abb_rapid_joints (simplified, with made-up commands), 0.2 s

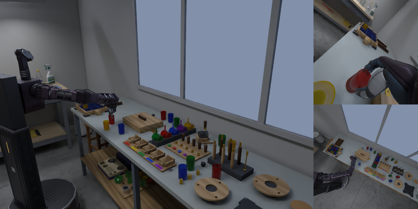R joints 78 77 -94 79 126 -55 -68, 466 -390 79, 0 0 -100, 58 82 1, 40, tips 12 11 104, 20 64 105, 6 63 105, -8 33 50, -18 33 45. Torso joints 641. Base. Camera -758 -1655 732, 79 53 -31, 55 -83 -2
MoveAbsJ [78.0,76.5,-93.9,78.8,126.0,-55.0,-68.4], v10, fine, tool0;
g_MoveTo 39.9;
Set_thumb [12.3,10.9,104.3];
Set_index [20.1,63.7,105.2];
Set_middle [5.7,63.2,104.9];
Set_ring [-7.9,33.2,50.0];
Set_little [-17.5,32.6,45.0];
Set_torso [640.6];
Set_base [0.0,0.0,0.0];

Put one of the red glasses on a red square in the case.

MoveAbsJ [80.7,75.6,-93.9,87.3,118.3,-50.9,-54.0], v300, fine, tool0;
g_MoveTo 24.9;
Set_thumb [13.4,27.1,101.7];
Set_index [19.1,54.4,103.5];
Set_middle [5.5,55.9,103.2];
Set_ring [-8.0,33.3,48.9];
Set_little [-17.4,32.6,43.9];
Set_base [-0.1,0.0,0.0];
